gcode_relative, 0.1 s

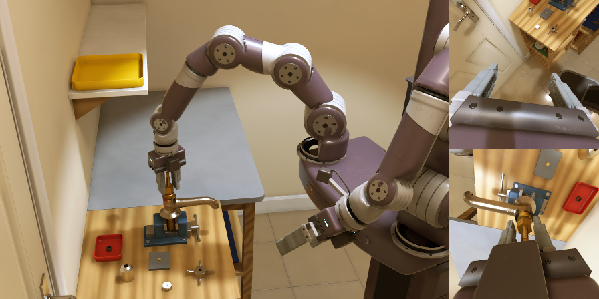R 410 -429 966, 0 0 -100, 99 12 0, 35. L 321 118 1150, 46 -49 -74, -89 -29 -36, 94. Base. Camera 809 804 1871, -36 -77 -52, -91 42 0

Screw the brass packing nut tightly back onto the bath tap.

T1 G91 G1 X0.0 Y0.0 Z0.0 A0.0 B0.0 C0.0 S0.4
